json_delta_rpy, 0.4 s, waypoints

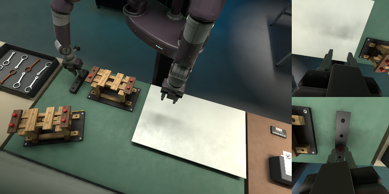R 476 -286 27, 0 0 -100, 64 -77 0, 28. L 302 270 179, 0 0 -100, 42 -91 0, 48. Base. Camera 650 388 819, -38 -28 -88, -67 74 5

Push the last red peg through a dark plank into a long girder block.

{"right": {"position": {"x": 0.4, "y": -0.3, "z": -23.5}}, "left": {"position": {"x": 0.0, "y": -0.1, "z": 0.0}}, "base": {"forward": 0.1, "left": 0.0, "turn_left": 0.0}}
